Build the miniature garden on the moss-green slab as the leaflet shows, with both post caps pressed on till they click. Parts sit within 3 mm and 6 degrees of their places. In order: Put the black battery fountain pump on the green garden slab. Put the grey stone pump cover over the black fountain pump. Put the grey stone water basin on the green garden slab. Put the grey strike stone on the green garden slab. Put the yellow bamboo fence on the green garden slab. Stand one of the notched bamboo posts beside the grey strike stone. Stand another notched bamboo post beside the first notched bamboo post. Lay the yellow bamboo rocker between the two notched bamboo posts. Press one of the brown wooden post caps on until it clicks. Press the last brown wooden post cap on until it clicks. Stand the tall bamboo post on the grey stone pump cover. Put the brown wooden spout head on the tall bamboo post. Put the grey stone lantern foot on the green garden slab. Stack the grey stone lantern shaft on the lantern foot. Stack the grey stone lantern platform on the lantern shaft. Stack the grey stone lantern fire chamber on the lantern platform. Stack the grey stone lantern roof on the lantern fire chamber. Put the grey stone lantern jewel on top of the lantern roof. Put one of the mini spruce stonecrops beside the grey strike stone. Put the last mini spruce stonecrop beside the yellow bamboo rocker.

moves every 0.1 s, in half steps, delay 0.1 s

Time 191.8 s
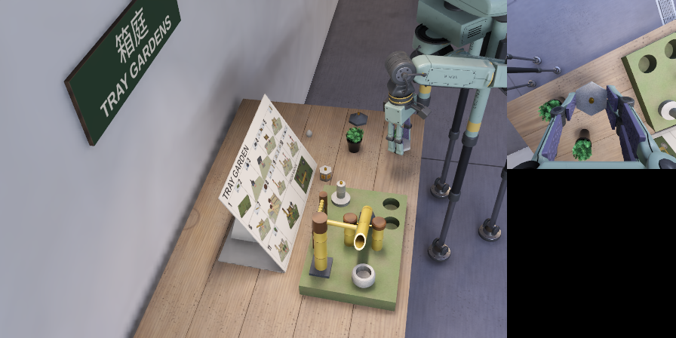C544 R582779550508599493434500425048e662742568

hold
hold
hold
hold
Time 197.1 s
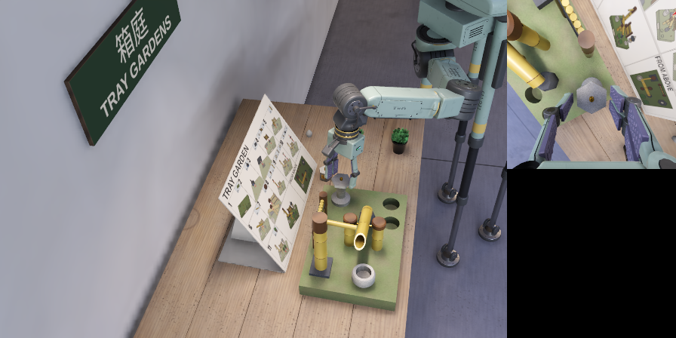C544 R535779520492599492430500572061e620748556

R489460541503538498500
R482488565502556496500e495490504
R479512577503570495500e500494503
R482524570503572495500e496504498
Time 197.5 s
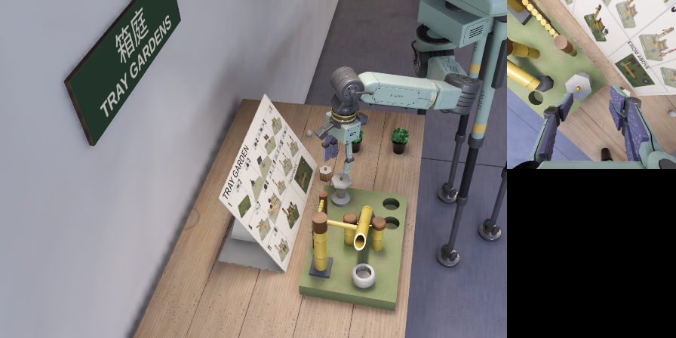C544 R533771530492600495453500588061e618744557

R484536564502574493500
R486548554502572493500e495510497
R487560548501570494500e498510497
R487568548501570494500e495524494
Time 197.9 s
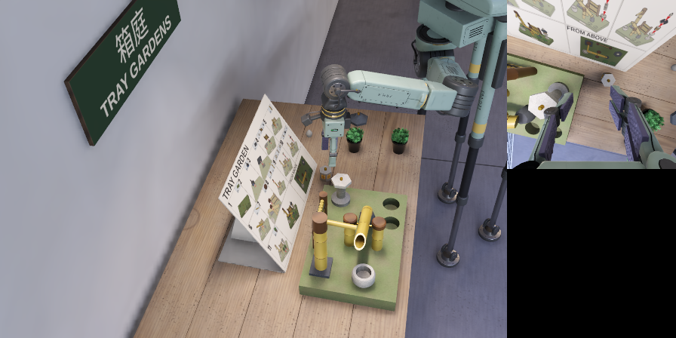C544 R530779544496600500506500600061e617746557

R489564544499558496500
R492548532500538497500
R495528519502520499500
R498512507500506500500
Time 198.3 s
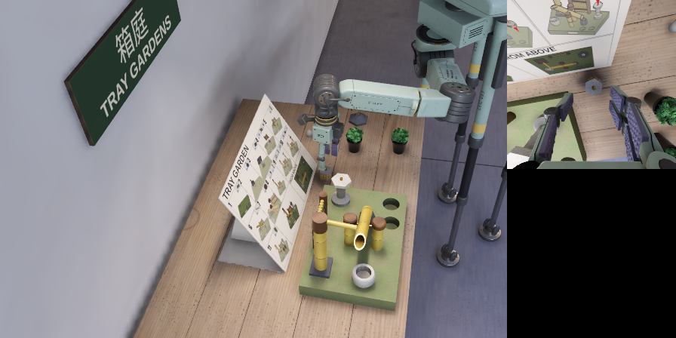C544 R528792553500600500547500588061e616751555

hold
hold
hold
hold
R500514500500500500490
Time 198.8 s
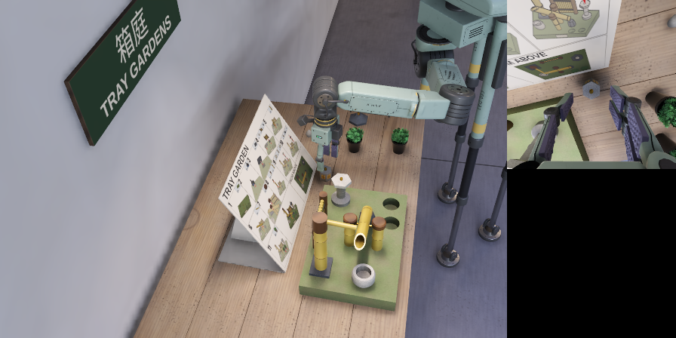C544 R527793554500600500550500587061e616752555

R498530501
R500548500
R500556500
R500544500
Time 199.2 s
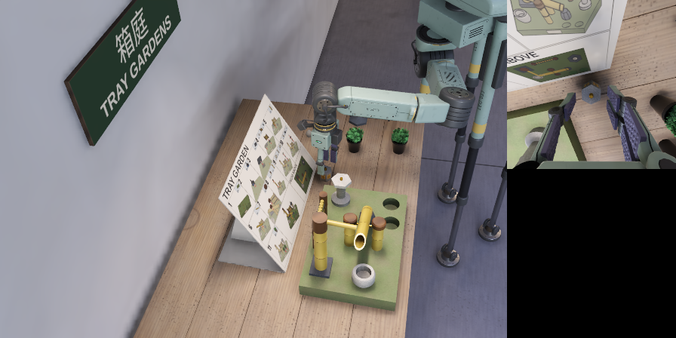C544 R527800554500600500550500587051e616755554

R500528500500500500460
R500514500500500500460
R500506500500500500460
R500502500500500500460
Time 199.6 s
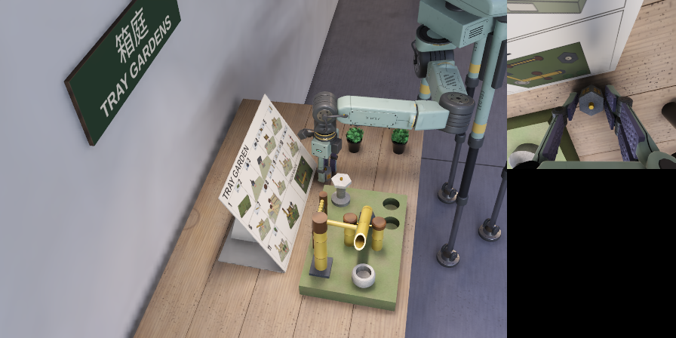C544 R527807554500600500550500587041e617758554

hold
hold
R502484499
R502462496500498500500
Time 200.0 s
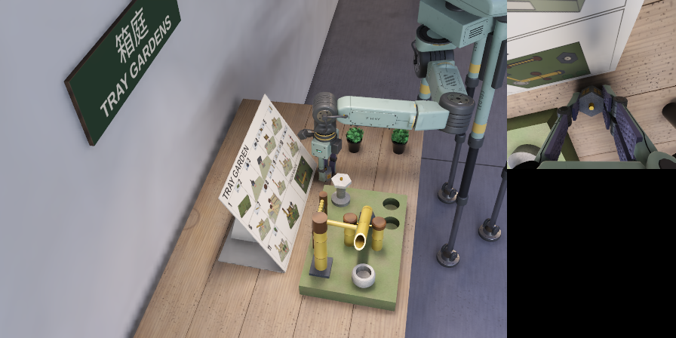C544 R527807554500600500550500587034e617758554

R504434482500494500500
R508412465500490500500
R512402447500486500500
R517400434500482500500
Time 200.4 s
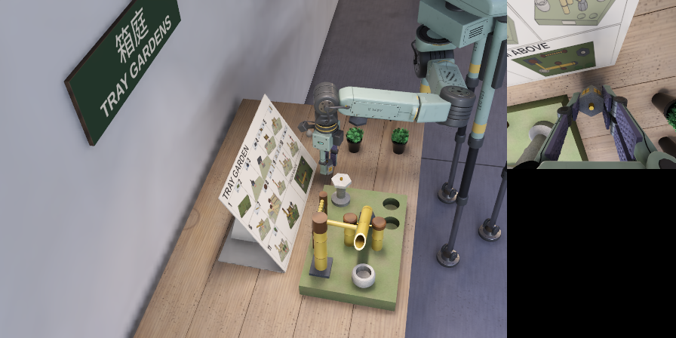C544 R528794550500600500546500589034e616752555

R519408424499482498500
R520416418499482498500
R520442416500484500500
R522468414498486501500
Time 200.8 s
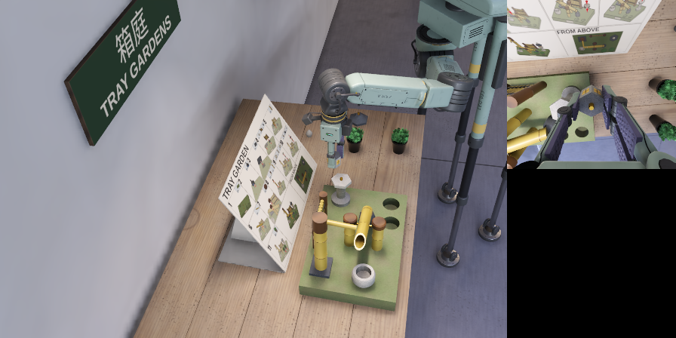C544 R532773534500600501534499594034e613742559

R516500439497492500500
R508520468497496500500
R501520489
hold
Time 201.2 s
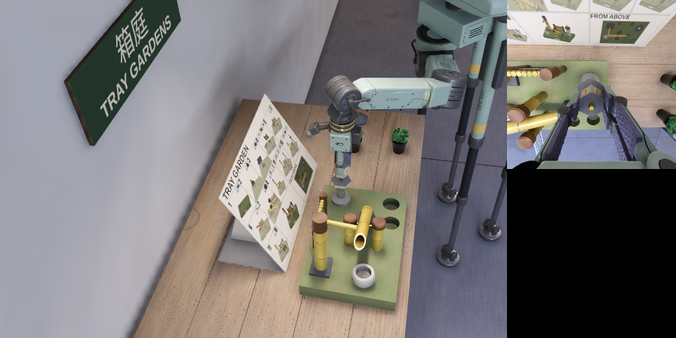C544 R535771521500600501527499596034e610742559

hold
hold
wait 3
R500502500
R499504498
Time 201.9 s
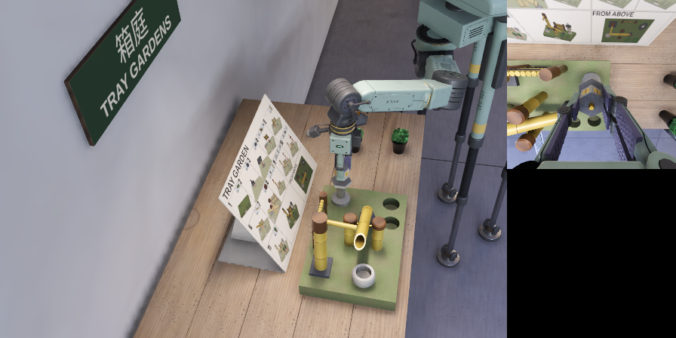C544 R535772520500600500527500596034e611742559

R499506498
R500508500
R500510500
R500510500
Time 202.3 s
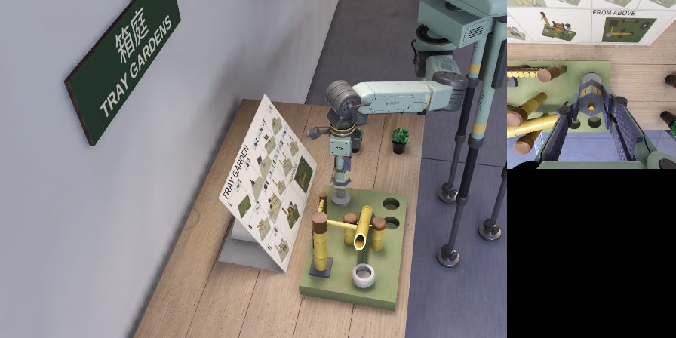C544 R535774520500600500527500596034e611743559

R500508500
R500508500
R500506500
hold
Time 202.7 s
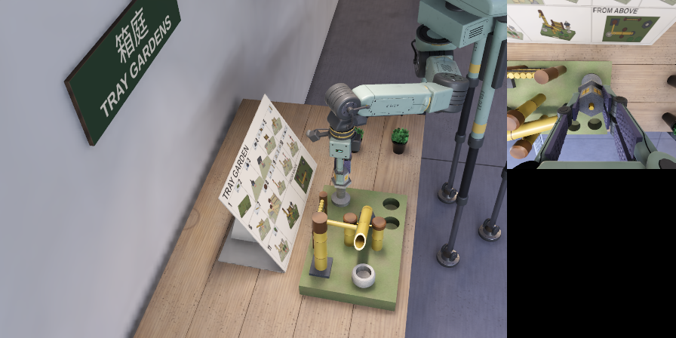C544 R535776520500600500527500596034e611744558

hold
hold
R500502500500500500513
hold
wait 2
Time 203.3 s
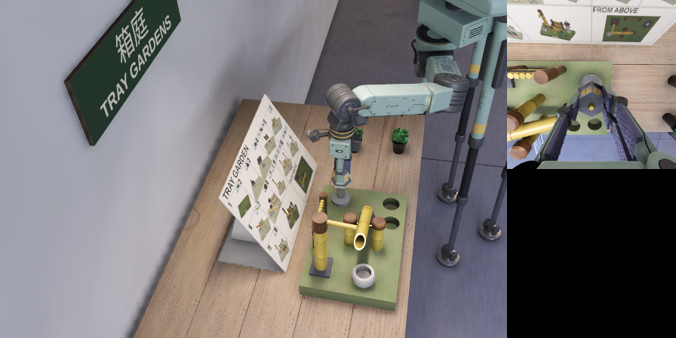C544 R535776520500600500527500596037e612744558

hold
hold
R500498500
hold
R500490500
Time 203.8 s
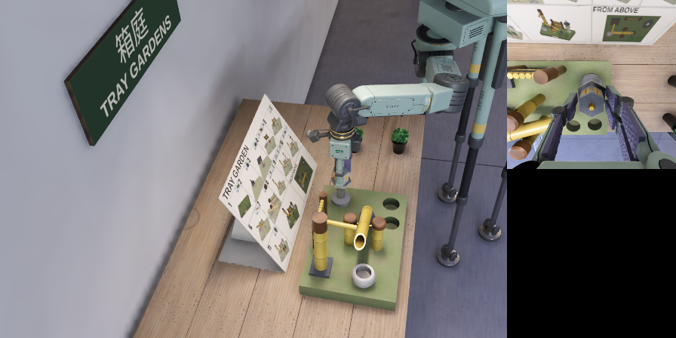C544 R535776520500600500527500596047e612744558

R500476500
R501456504
R502436509500502500500
R508440532500504500540
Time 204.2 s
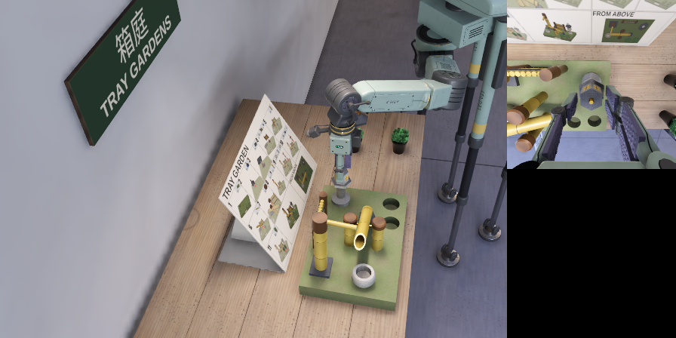C544 R535771520500600500527500596047e610741559

R516464569500508500500
R526492594499512498500
R528512610502514499500
R529526615502516499500
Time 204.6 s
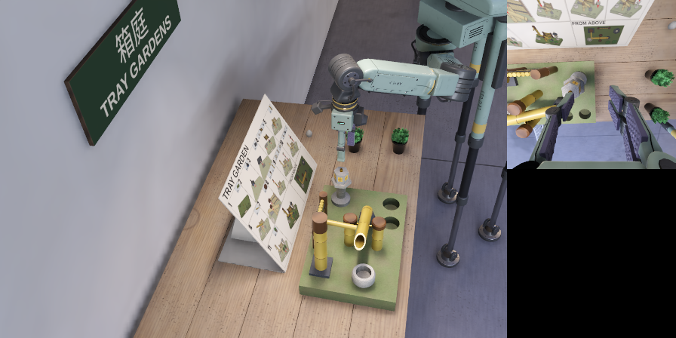C544 R538762534500600499533501595062e617737560

R529532617502518499500
R529530617503520500500
R531532621504522499500
R530532616504522499500
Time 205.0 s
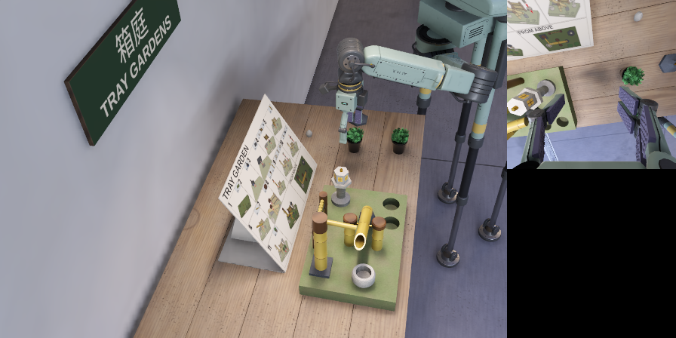C544 R545768559500600499545501589087e630739559

R529532617503522500500e516518495
R529534617503520500500
R529540617503520498500
R529546617503520498500
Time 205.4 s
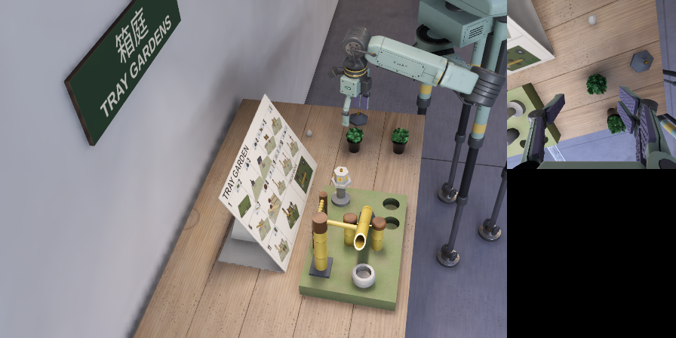C544 R552775584499600499559501581087e634741559

R529552615503518500500
R526554601503516500500
R524560595503514500500
R518556575503510500500
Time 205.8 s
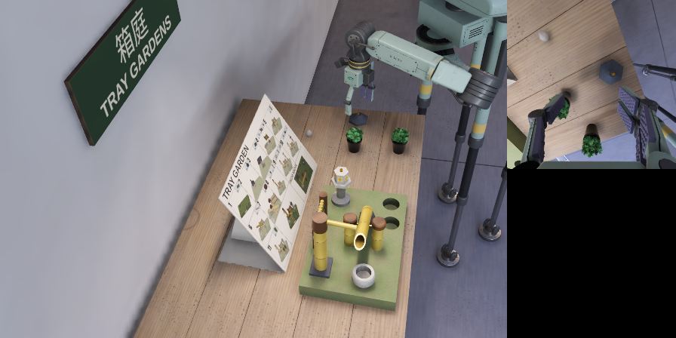C544 R558786608500600499569501572087e631742558

R511544547
R506528523503502498500
R502512509502502499500
hold
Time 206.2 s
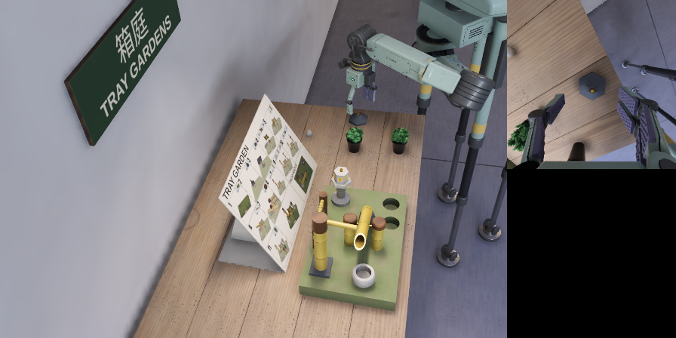C544 R561795619500600499572500569087e626743558

hold
hold
hold
R500514500500500500488
R500530500
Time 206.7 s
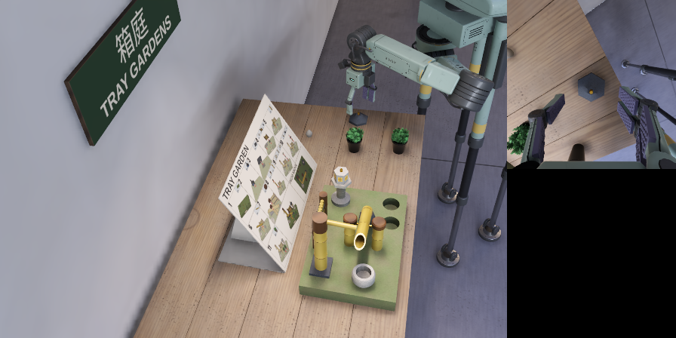C544 R561796620500600500573500568087e626743557

R500546500
R500552500
R500542500
R500526500501502502460
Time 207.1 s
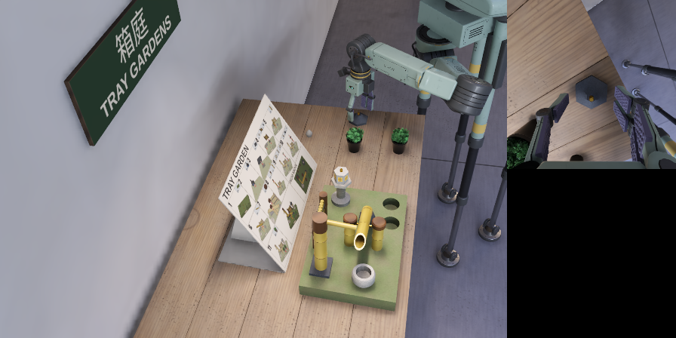C544 R561805620500600500573500569075e625746556

R500512500501500502460
R500506500500500500460
R500502500500500500460
R500502500500500500460
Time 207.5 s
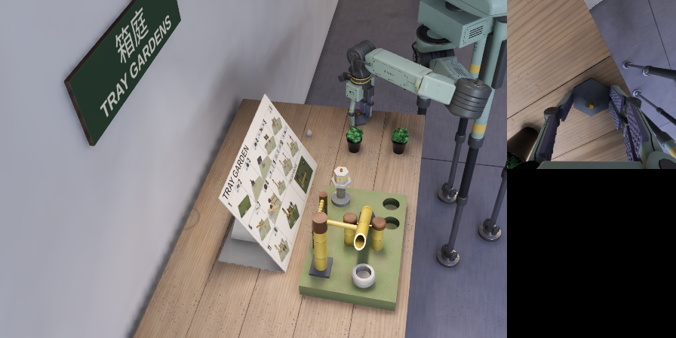C544 R561808620500600500573500568059e625748556

R500502500500500500490
R500502500500500500490
R500502500500500500490
hold
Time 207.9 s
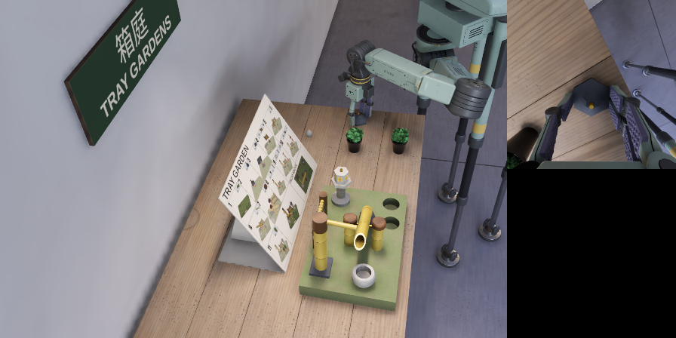C544 R561808620500600500573500568058e625748556

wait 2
R500484500
R499464496
R495436481500496500500
R490418462500492500500
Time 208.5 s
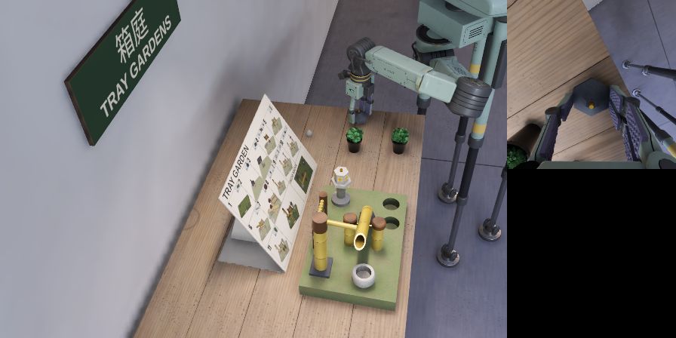C544 R561805619500600500573500568058e626747556

R485416438500488500500
R479418415499486498500
R476430402499484498500
R474444396500482500500
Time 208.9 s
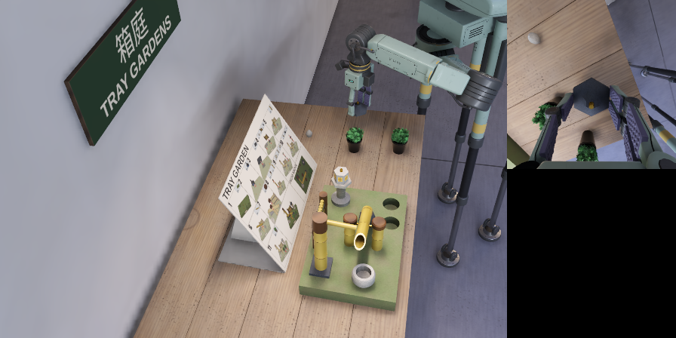C544 R558786606500600501567500574058e632743558

R473452391500482500500
R472456387497482500500
R471464388497480500500
R469466382497480500500
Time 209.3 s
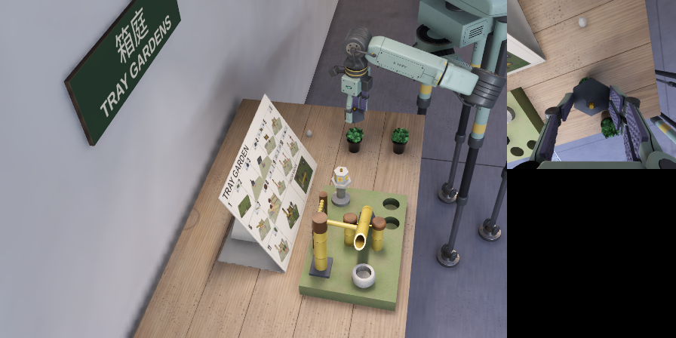C544 R552775583500600502557499582058e634742558

R471468383497480500500
R471468385496480501500
R470468384496482501500
R470468384497482500500
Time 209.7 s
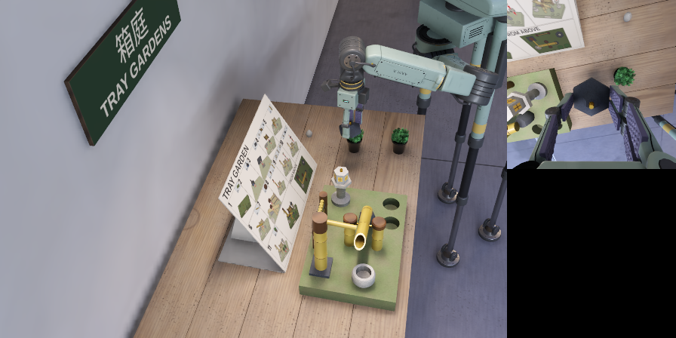C544 R545767558500600501543499590058e629739559

R470470381498482501500
R471476385496486501500
R474490399496488501500
R477506416497490500500
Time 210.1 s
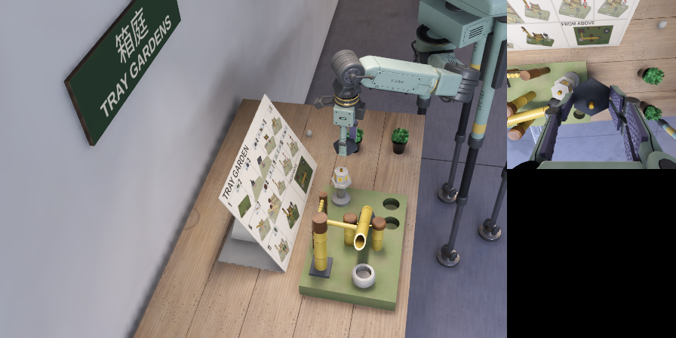C544 R539761532500600502532498595058e615737560

R485524446497494500500
R491534476496496501500
R498522494
R499506498
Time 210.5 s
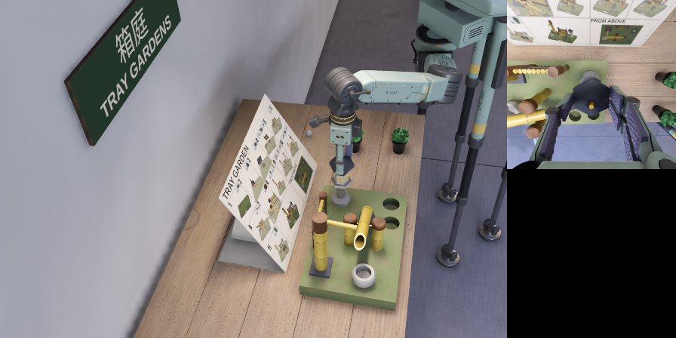C544 R535765520500600501527499596058e608739561

hold
hold
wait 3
R500502500
R501504502
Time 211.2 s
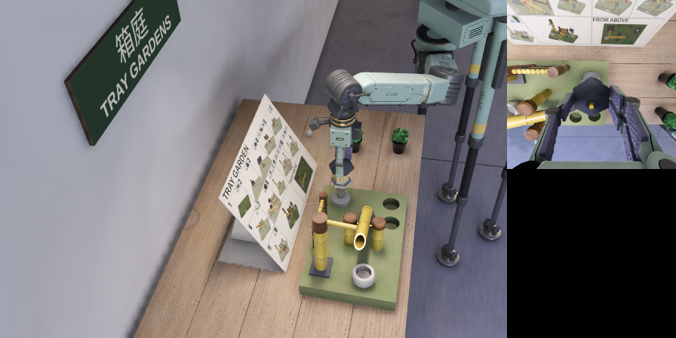C544 R535766520500600500527500596058e608739561

R503506500
R502506499
R500508500
R500508500
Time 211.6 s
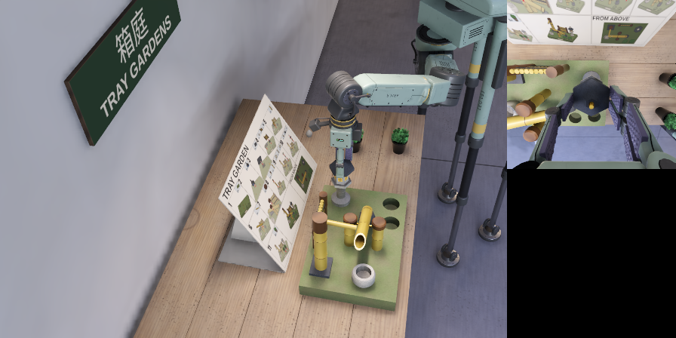C544 R535767520500600500527500596058e609740560

R500508500
R500508500
R500506500
R500504500
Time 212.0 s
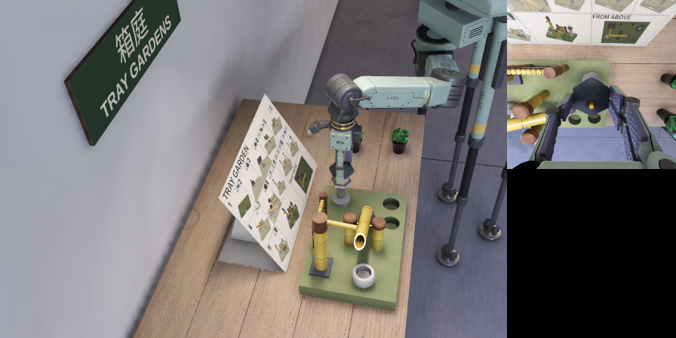C544 R535769520500600500527500596058e610741560

hold
hold
R500500500
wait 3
R500502500500500500513
hold
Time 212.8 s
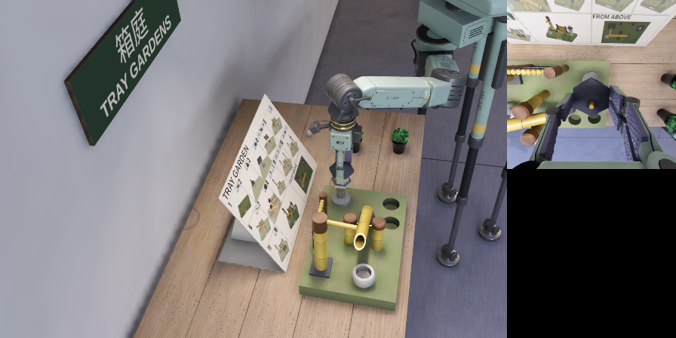C544 R535769520499600500527500596058e610741560

R500504500
hold
hold
hold
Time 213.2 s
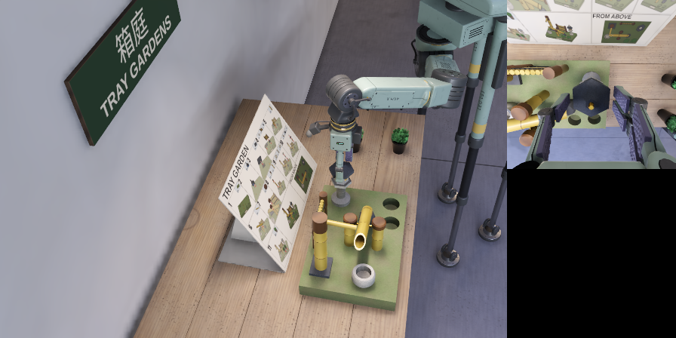C544 R535770520499600500527500596071e610741559

hold
R500498500
R500492500
R500478500
R498460501
R498442507
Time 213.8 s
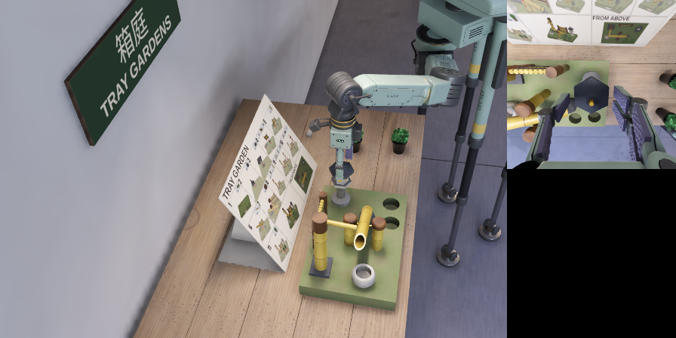C544 R535766520499600500527500596071e609740560

R496446524500500497479
R488474553
R482512578500500500500
R478538596
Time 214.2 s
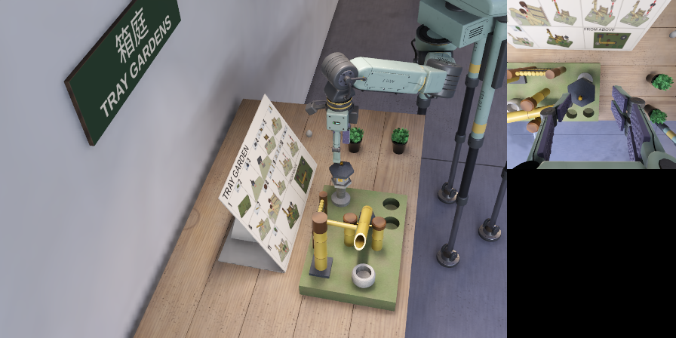C544 R533758528500600500527500596064e606735563

R479550606
R475556611
R476558608
R477558610
